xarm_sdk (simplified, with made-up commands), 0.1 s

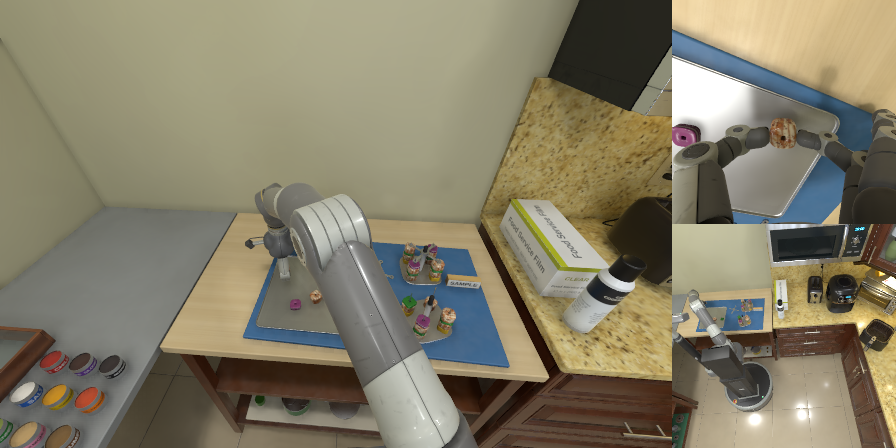R 681 303 42, 4 1 -100, 98 18 4, 30, tips 0 -29 158, 30 116 164, 0 25 159, -30 116 164. Base. Head -2 39. Camera 26 154 753, 78 -3 -63, -4 -100 0
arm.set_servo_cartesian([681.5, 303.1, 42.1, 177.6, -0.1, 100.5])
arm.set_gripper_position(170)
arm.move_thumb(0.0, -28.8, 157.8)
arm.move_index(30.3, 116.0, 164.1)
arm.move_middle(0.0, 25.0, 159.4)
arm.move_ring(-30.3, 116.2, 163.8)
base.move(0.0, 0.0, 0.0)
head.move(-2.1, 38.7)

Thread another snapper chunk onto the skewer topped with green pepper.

arm.set_servo_cartesian([670.1, 275.9, 67.9, 177.6, -0.1, 96.3])
arm.set_gripper_position(86)
arm.move_thumb(0.0, -24.9, 156.8)
arm.move_index(30.3, 108.0, 169.7)
arm.move_middle(0.0, 21.7, 158.0)
arm.move_ring(-30.3, 108.1, 169.4)
base.move(0.2, 0.0, 0.0)
